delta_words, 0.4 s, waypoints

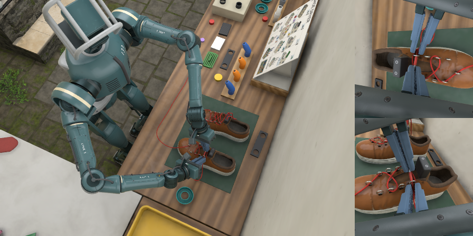R 83 1290 396, 65 52 55, 75 -41 -51, 7. L 103 1270 444, 24 89 -39, -75 42 51, 2. Base. Camera 1392, -2 90 43, 100 2 0

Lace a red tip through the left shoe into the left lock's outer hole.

R left 8 up 6 near 5 open 1 L right 5 up 16 away 20 tipleft 1 close 2 B500500500
